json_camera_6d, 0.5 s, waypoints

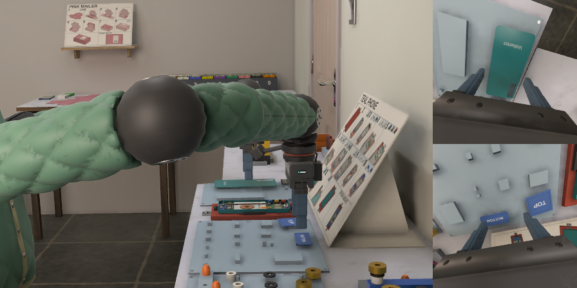R 170 148 1312, 3 98 19, 2 -19 98, 78. L 85 74 1740, 3 98 19, -1 -19 98, 84. Camera 1269, -3 -98 -19
{"right": {"position": [0.170, 0.148, 1.312], "rotation": [-0.999, 0.022, 0.029, 0.024, -0.192, 0.981], "gripper": 0.078}, "left": {"position": [0.085, 0.074, 1.740], "rotation": [-1.000, 0.027, -0.003, -0.008, -0.188, 0.982], "gripper": 0.084}}

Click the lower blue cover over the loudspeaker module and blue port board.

{"right": {"position": [0.177, 0.159, 1.287], "rotation": [-1.000, 0.025, 0.009, 0.004, -0.183, 0.983], "gripper": 0.079}, "left": {"position": [0.085, 0.075, 1.740], "rotation": [-1.000, 0.027, -0.003, -0.008, -0.188, 0.982], "gripper": 0.084}}
